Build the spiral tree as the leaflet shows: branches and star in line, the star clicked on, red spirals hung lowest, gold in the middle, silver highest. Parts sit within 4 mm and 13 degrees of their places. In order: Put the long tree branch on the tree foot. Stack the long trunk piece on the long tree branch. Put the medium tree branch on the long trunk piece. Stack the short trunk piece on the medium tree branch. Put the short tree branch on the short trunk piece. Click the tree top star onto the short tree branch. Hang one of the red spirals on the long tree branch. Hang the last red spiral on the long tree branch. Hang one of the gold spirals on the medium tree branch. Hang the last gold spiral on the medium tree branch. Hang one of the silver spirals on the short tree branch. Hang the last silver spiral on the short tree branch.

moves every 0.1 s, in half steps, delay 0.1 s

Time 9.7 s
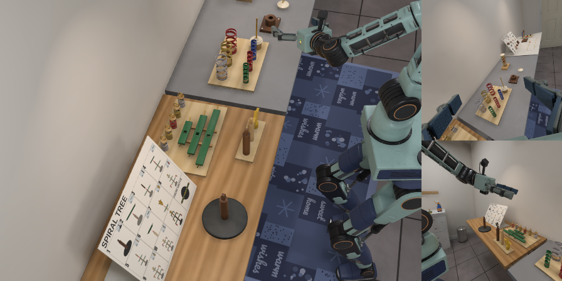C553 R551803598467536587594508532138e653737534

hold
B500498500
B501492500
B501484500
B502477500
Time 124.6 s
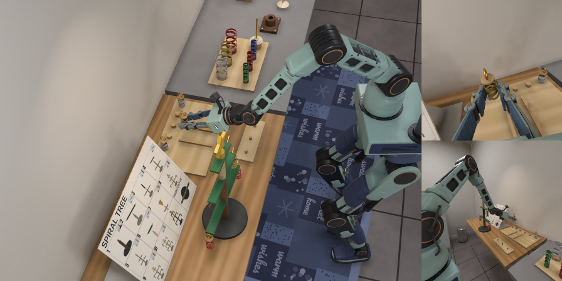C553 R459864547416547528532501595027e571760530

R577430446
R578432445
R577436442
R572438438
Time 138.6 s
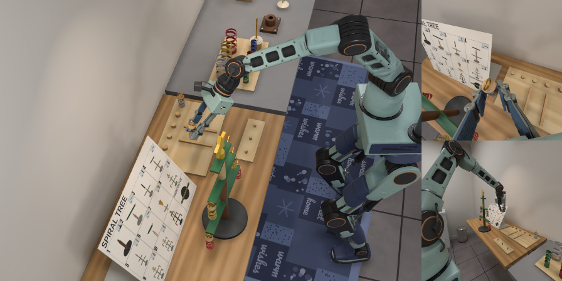C553 R468842519445581478462500593027e589749526

R568434441501504498500
R568438441
R566442442501502498500
R562452445
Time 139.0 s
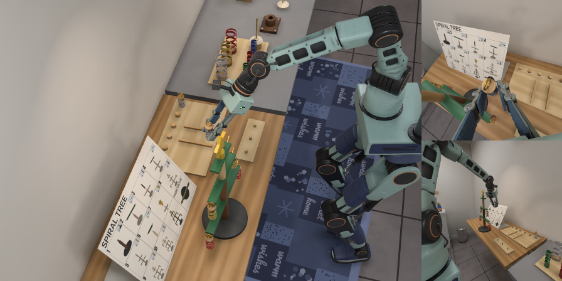C553 R483828506445581479464500593027e606742526

R557464449e561490487
R546484460e548500476
R531502471e529504475
R514506486
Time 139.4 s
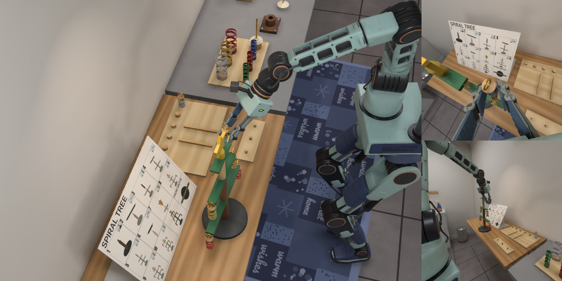C553 R494822496445581479465500594027e617741523

hold
hold
hold
hold
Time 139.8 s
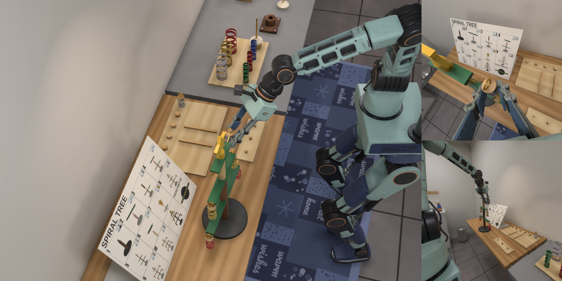C553 R495823495446581479465500594027e617741522

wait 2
R503502488500502500500
R504504478501504498500
R499504476
R495504481
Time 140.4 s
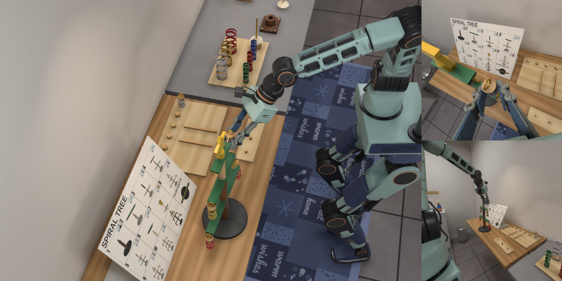C553 R496823492446582480466500594027e617743518

R494506487
R494508487
R494508487
R496506488
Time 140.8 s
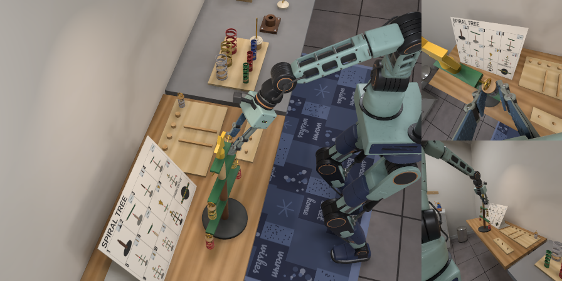C553 R494825489446582480466500594027e616744516

R498506488
R497504490
hold
hold
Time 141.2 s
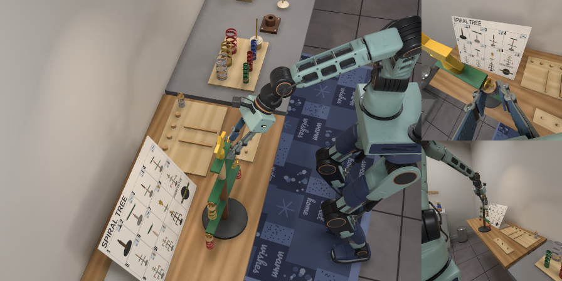C553 R494826487446582480466500594027e615745514

R500500500
hold
R500500500500500500510
hold
hold
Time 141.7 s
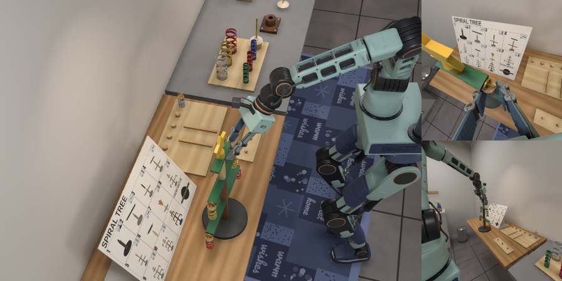C553 R494826487446582480466500594032e615745514

hold
hold
R500500500500500500492
hold
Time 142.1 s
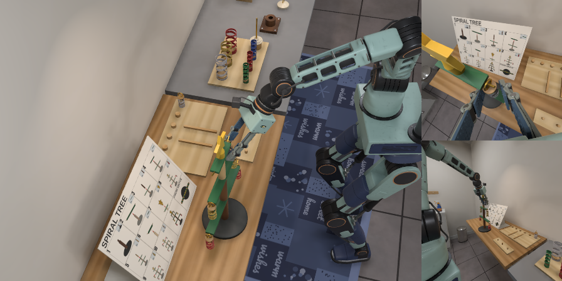C553 R494826487446582480466500594034e615745514

hold
hold
R500500500500500500508
hold
hold
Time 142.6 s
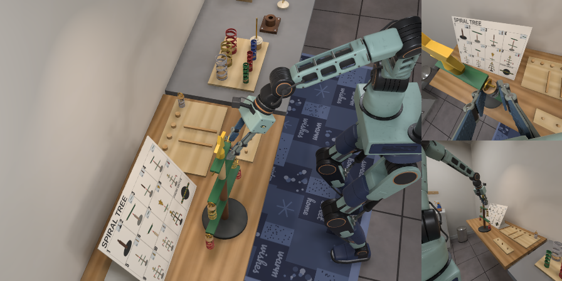C553 R494826487446582480466500594037e615745514

hold
R506494502
R517482507
R526470510
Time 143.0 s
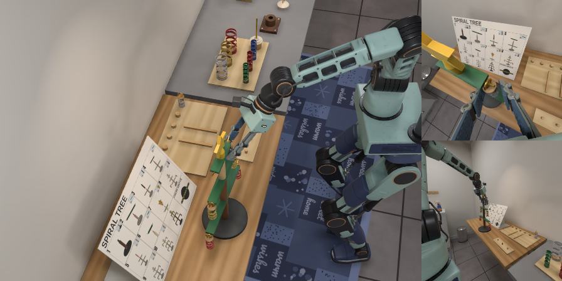C553 R495824487446582480466500594037e617744516

R530464512e535490514
R529468514e537496504
R529472514501498498500e534498501
R516486530e519496505
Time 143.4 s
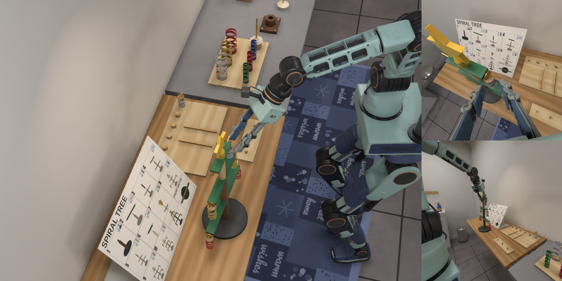C553 R502817490446582480466500594037e625742518

R498510555501502498500
R482530579500504500500
R473542595499506502500
R472548603499506504500
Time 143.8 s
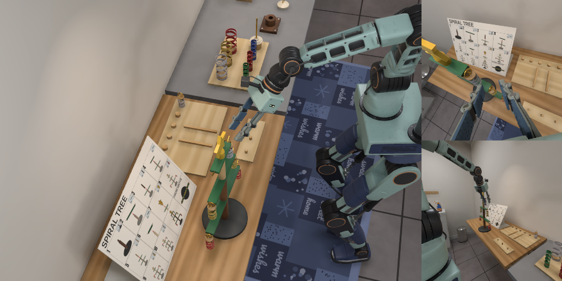C553 R499822506445582481468501595037e622740524

R471552600499506504500
R469558600499506504500
R470560593501506503500
R469566591
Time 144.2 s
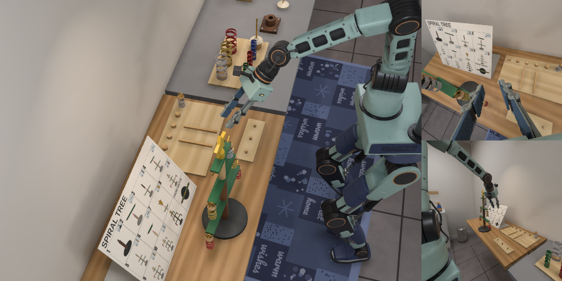C553 R493835528443580483472501596037e611739532

R467572584500504500500
R467582584
R470586576502502501500
R471586574500504504500e415536503
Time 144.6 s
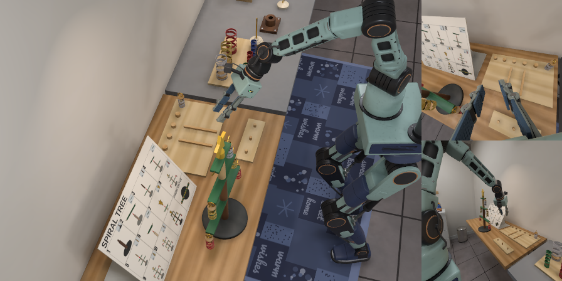C553 R486852546442580484474501597037e594744534

R473586575498508510500e416542506
R474584578497510514500e416550506
R472582581498512516500e411562502
R467574584496514520500e411572497
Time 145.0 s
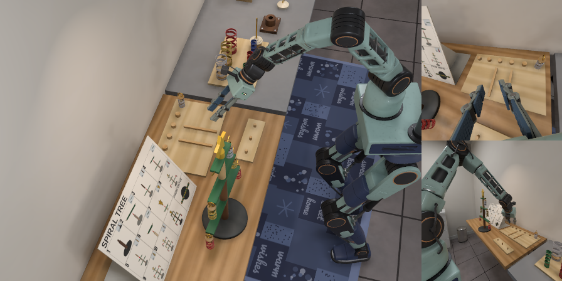C553 R480870563434574487481501598037e575755535

R464568585498518523500
R460564590499520525500
R455560592498522527500
R451552592501522526500
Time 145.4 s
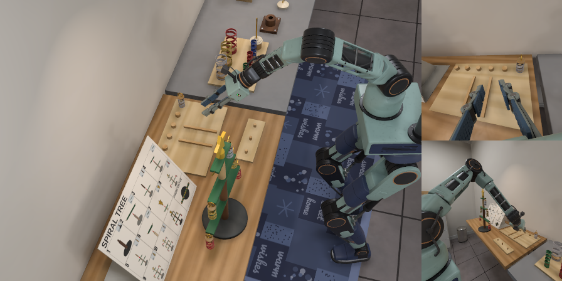C553 R471884583421561496495501600037e556775537

R451542586501520524500
R459532572500518522500
R467522556502512516500
R479510531503506510500
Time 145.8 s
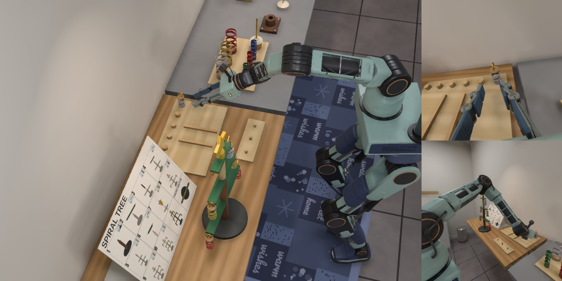C553 R463892600413549506508500600037e546791542

R489504511
hold
hold
hold
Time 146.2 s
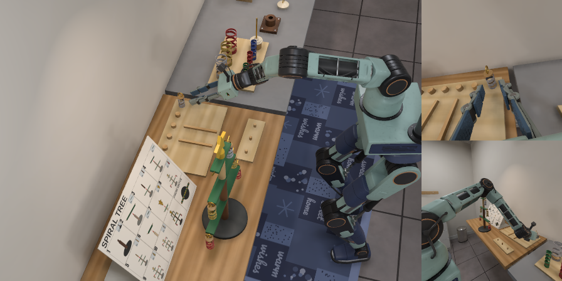C553 R461892601412547508509500600037e545793542

hold
R484510498500502500500
R467522498
R455528500
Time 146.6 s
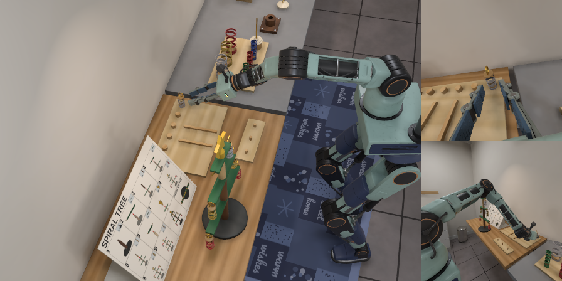C553 R458895601412547508509500600037e544796542

R453526505
R459522505
R471516504
R485506500
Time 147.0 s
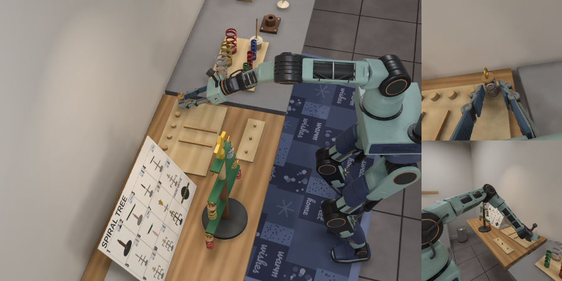C553 R449899602412547508509500600037e542802544

hold
hold
R500500500
R500500500499500502485
hold
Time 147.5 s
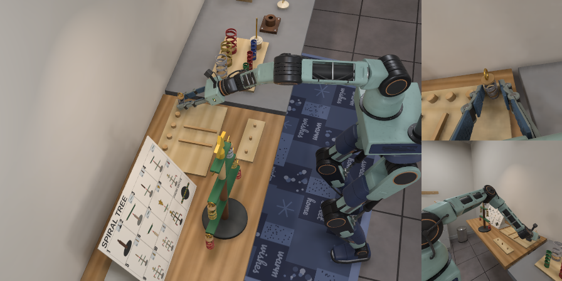C553 R448900602412547508509500600036e542803545

hold
hold
hold
R500500500500502500495
hold
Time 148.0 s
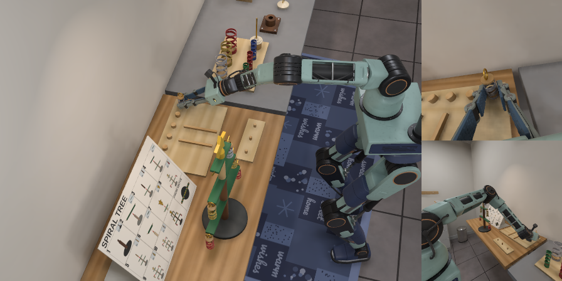C553 R448900602412547508510500600027e542803544

hold
hold
R500484500
R500466500501500498500
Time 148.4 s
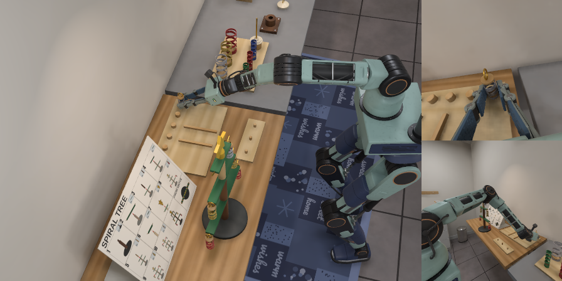C553 R449899602412547509510500599027e542802544

R500452500500500494500
R501446496498504488500
R514430482497508481500
R532418463496510473500
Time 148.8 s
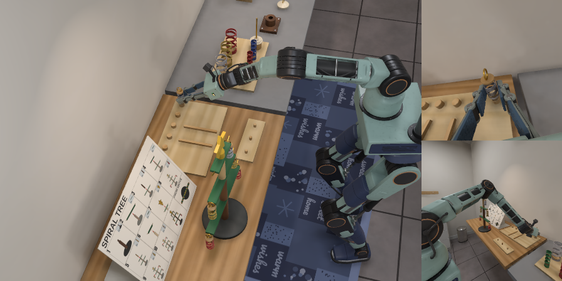C553 R449888601415552510512500599027e548788542

R552424445495510470500
R563440432496508473500
R568452421495506474500
R572458416496506477500
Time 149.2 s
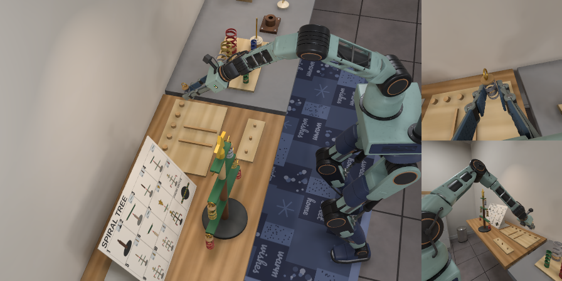C553 R460873588428568514519500598027e565763541

R572462415497504481500
R573466413497502486500
R573468413496500488500
R572470410497500490500
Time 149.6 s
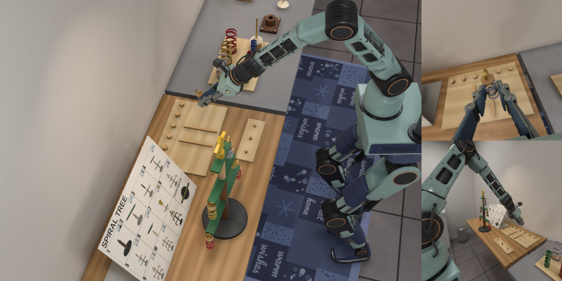C553 R476864570437576514522500597027e583748546

R571470407498500495500
R567476406498500495500
R563478405
R562480402
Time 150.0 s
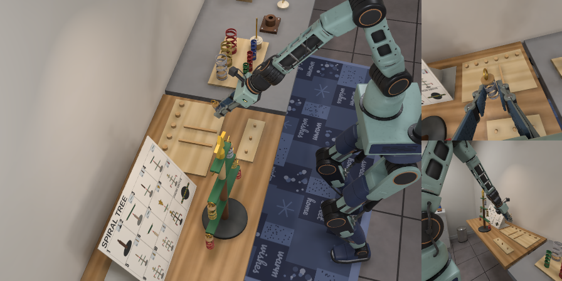C553 R491857550440579513522501597027e597741545

R558480396
R554482396500500500500
R550484395
R547484392499500502500e523498475
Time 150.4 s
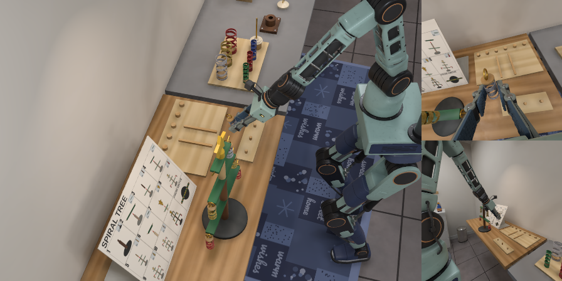C553 R503853528439578513522501597027e606738542

R541484391499502502500
R535480389500502504500
R530478391502502507500
R524472391501502509500
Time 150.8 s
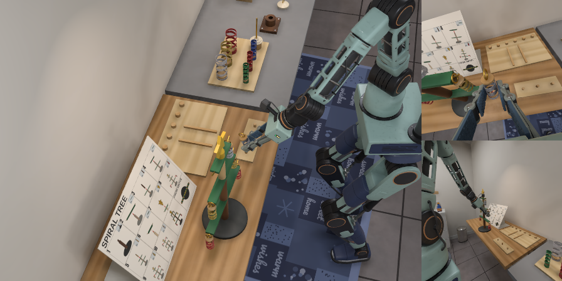C553 R511848504437577515524501597027e608739535

R515466392502502512500
R506462393504502512500
R493456392504502517500
R480452398503500519500
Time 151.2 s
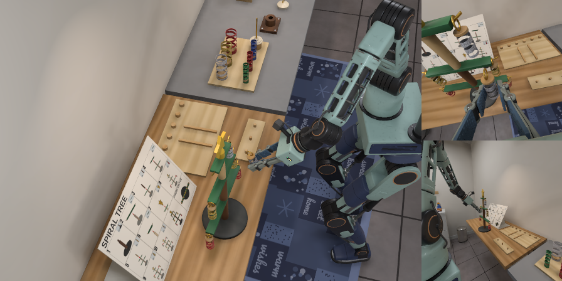C553 R514840480431571518526501597027e606743524

R462452406505500521500
R446452412505498521500
R427458424505496521500
R413462438503492520500
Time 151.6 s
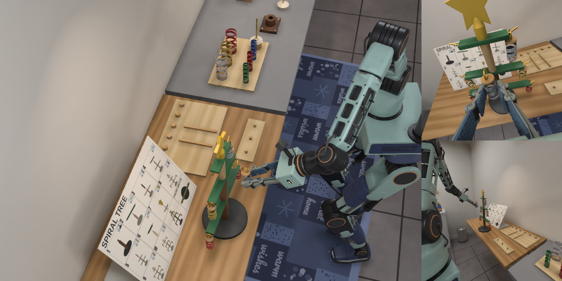C553 R505830459422559520526501597027e600752511

R406472454502490518500
R409480469502490516500
R426488480502492512500
R448494490502492507500
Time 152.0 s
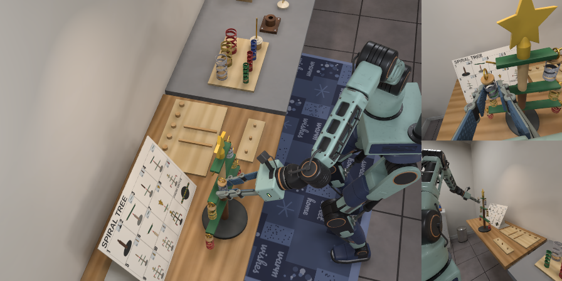C553 R485824450415549518521501598027e593760504

R473496498
hold
R499500502
hold
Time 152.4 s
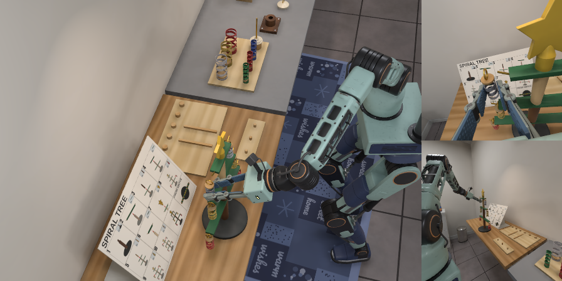C553 R481824449413547515518501598027e591760504

hold
hold
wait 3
R503500508498502499500
R508500518
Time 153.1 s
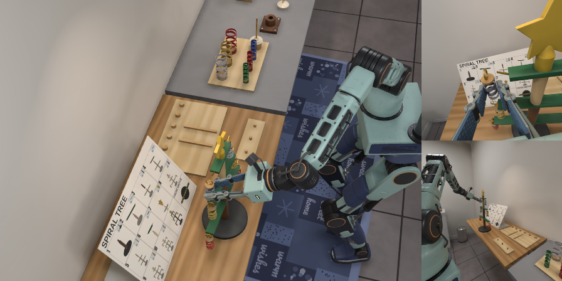C553 R481824450414548516518501598027e592760504

R508500523
R507502520
R505506515
R506510513
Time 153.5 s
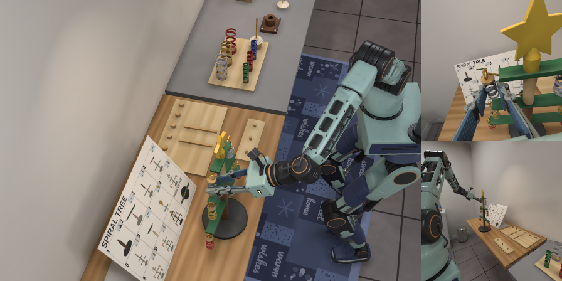C553 R482824454414548516519502598027e593757507

R506508513
R506506513
R504504512
R503504510
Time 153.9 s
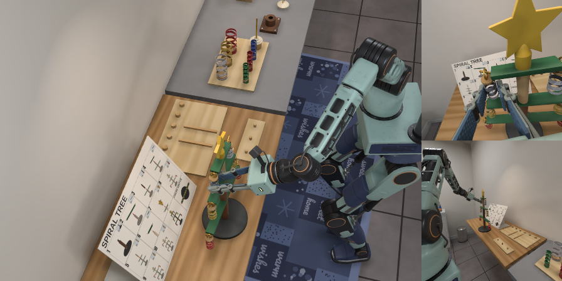C553 R483826457414548516519502598027e594756508

hold
hold
hold
R500500500500500500510
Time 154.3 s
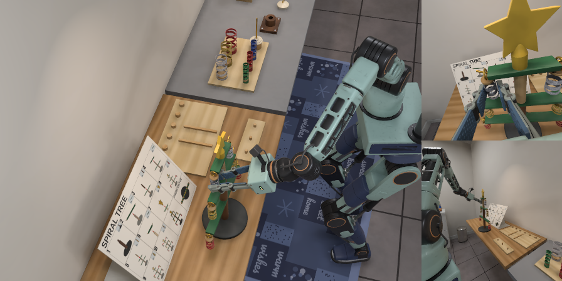C553 R484826457414548516519502598027e594756508

R500500500500500500503
hold
hold
hold
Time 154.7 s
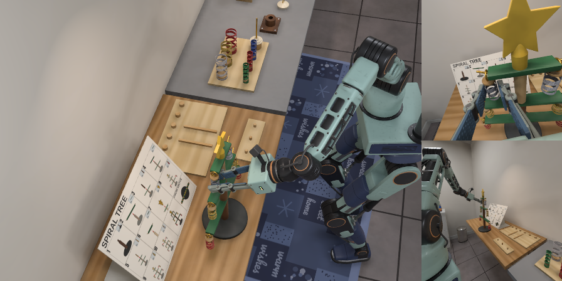C553 R484826457414548516519502598030e594756508

hold
hold
R500500500500500500512
hold
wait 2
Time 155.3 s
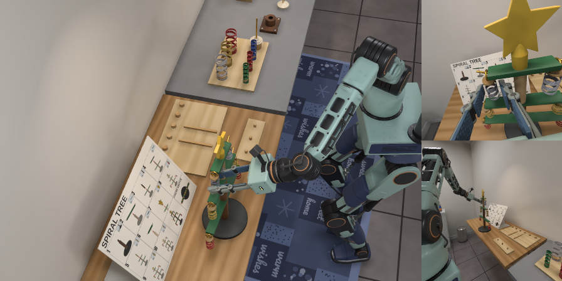C553 R484826457414548516519502598042e594756508

R507496498
R523490496
R537486493
R542482491
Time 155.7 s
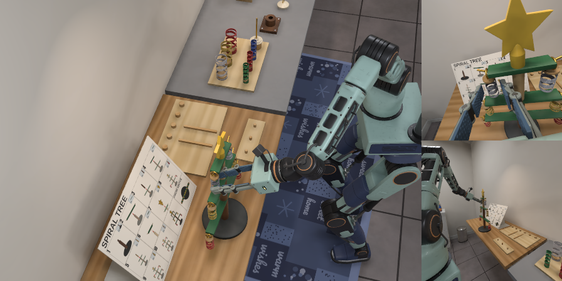C553 R488824456414548515519502598042e597754509

R544482492
R550480487
R559480476
R568478458
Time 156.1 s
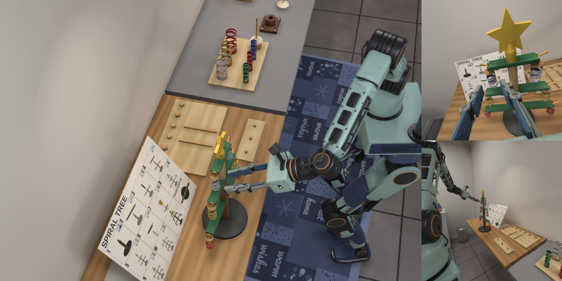C553 R499820453414548515519502598042e602751511

R564482452
R548488459
R527496474
R509498488
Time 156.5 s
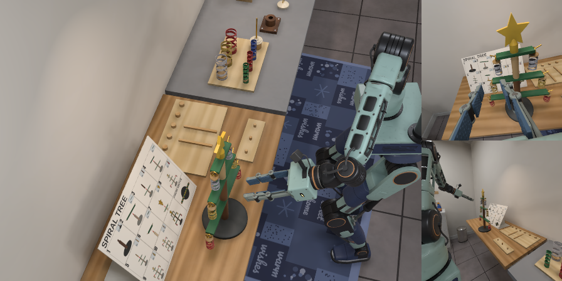C553 R510817445414548516519502598042e606751508

hold
R500500500
Re507498498
hold
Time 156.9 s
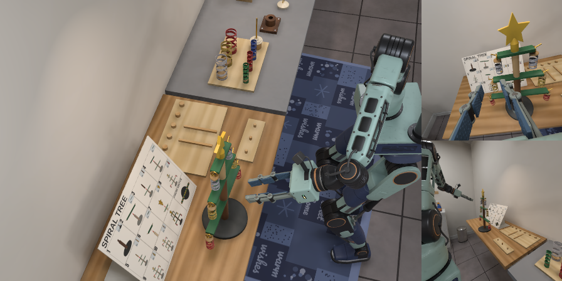C553 R510817444414548516519502598042e606752507

hold
hold
hold
hold
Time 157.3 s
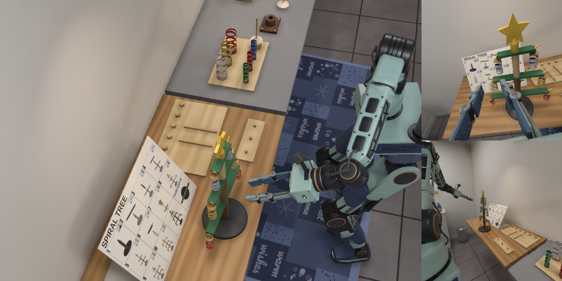C553 R511817444414548516519502598042e606751507

hold
hold
hold
hold
